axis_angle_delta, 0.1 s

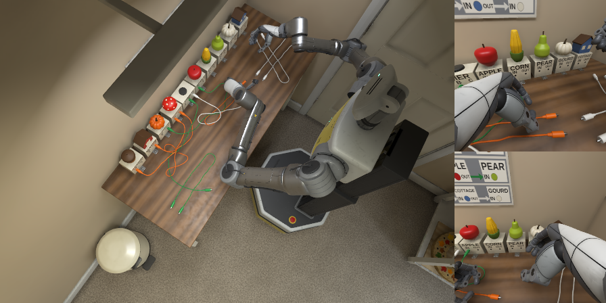R 599 -272 173, 18 51 -84, 94 -34 0, 40, tips 14 23 134, 25 79 135, 6 79 135, -11 80 131. L 590 -109 51, -4 -53 -84, -100 2 3, 5, tips 17 -35 122, 19 -66 124, 7 -47 80, -11 -43 71. Base. Camera 274 631 1513, 11 -27 -96, -84 -54 6

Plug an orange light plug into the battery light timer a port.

right position: 0.0 0.0 0.0; gripper: 3.9; thumb: 0.0 0.0 0.0; index: 0.0 0.0 0.0; middle: 0.0 0.0 0.0
left position: -0.5 -1.3 -1.3; rotation: -0.13 -0.18 -0.97 7.7; gripper: 0.4; thumb: 0.0 0.0 0.0; index: 0.0 0.0 0.0; middle: 0.0 0.0 0.0; ring: 0.0 0.0 0.0
base: 0.0 0.0 0.0
